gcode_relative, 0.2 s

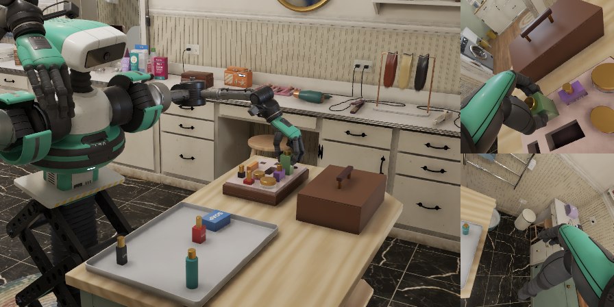R 464 -354 429, 0 0 -100, 98 -21 0, 96, tips 15 -12 123, 21 106 124, 4 106 125, -13 107 122, -28 104 102. L 462 488 93, 1 -1 -100, -98 -18 -1, 31, tips 15 -24 124, 23 -70 125, 6 -70 125, -10 -43 56, -22 -42 51. Base. Camera 1370 -953 691, -59 74 -32, 78 63 1

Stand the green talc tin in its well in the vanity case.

T2 G91 G1 X-0.4 Y0.0 Z-10.3 A0.0 B0.0 C0.0 S15.6
